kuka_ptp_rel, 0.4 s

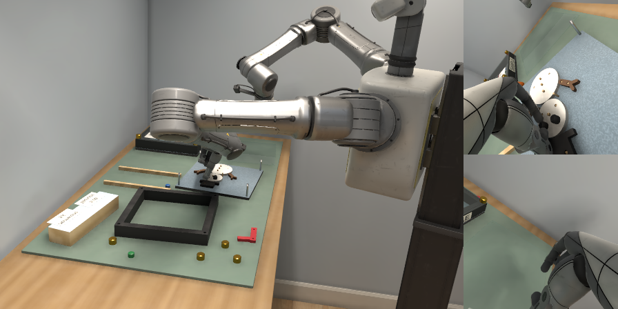R joints 104 59 -108 111 -100 92 -36, 538 -267 120, 0 0 -100, 27 -96 0, 21, tips 15 25 122, 17 77 124, 7 47 80, -11 44 71. L joints 80 50 -100 123 32 -42 48, 573 28 32, 22 10 -97, -42 91 0, 2, tips 18 -38 123, 19 -65 124, 7 -48 72, -11 -45 65. Torso joints 651. Base. Camera -131 1250 635, 42 -84 -35, -88 -47 6

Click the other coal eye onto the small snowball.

R: GRIP(21.0)
L: GRIP(6.8)
L: SET_thumb({thumb_x -0.2, thumb_y 3.3, thumb_z 0.2})
L: SET_index({index_x -0.1, index_y -2.4, index_z 0.2})
L: SET_middle({middle_x 0.0, middle_y 0.0, middle_z 3.5})
L: SET_ring({ring_x 0.0, ring_y 1.1, ring_z 2.3})
